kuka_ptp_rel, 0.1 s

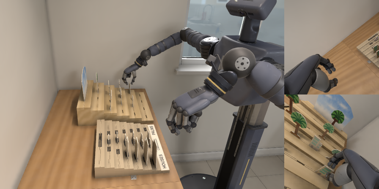R joints 72 98 -97 101 72 -29 24, 430 -560 940, 0 0 -100, 99 -16 0, 18, tips 15 31 124, 23 63 125, 6 64 125, -10 40 65, -21 39 59. L joints 87 72 -62 107 81 -81 24, 529 350 1203, 0 0 -100, -99 17 0, 19, tips 15 -30 124, 24 -64 125, 7 -64 125, -10 -40 66, -21 -39 60. Torso joints 762. Base. Camera 807 781 1549, -30 -84 -45, -95 31 6

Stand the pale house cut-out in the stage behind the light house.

R: PTP_REL {A1 -0.37, A2 -0.36, A3 -0.46, A4 -0.25, A5 -0.78, A6 0.74, A7 0.82}
R: GRIP(9.9)
R: SET_index({index_x 0.0, index_y -1.8, index_z 0.1})
